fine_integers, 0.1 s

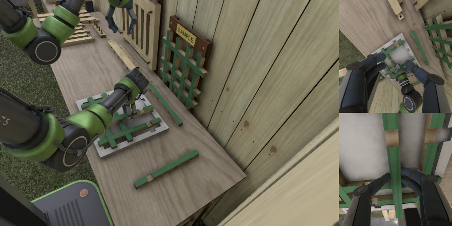R 453 109 50, -6 -4 -100, 1 -100 4, 16, tips 0 -17 144, 12 17 145, -12 17 146. L 531 302 343, 0 0 -100, 78 -62 0, 40, tips 0 29 145, 12 -28 147, -12 -28 147. Base. Camera 228 -459 721, 43 53 -73, 84 -53 11
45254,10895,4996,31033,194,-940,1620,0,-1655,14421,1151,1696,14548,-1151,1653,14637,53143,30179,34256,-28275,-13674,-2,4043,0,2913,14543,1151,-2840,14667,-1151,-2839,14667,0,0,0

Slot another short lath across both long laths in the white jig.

45240,10882,4318,31033,195,-933,150,0,278,13598,1152,270,14010,-1151,-69,13954,53131,30161,34268,-28262,-13668,-14,4048,0,3013,14527,1151,-2850,14617,-1152,-2850,14617,2,7,-1
